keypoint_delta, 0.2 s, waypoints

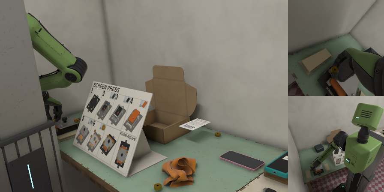R -527 478 1480, -5 100 -7, 53 9 84, 16, tips 13 32 124, 24 64 125, 6 61 124, -10 40 61. Base. Camera 528, -3 26 97, 99 10 0

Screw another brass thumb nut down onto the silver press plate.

R494499494508504540513498492t502506499i499497500m500499500r500501497 B500500500
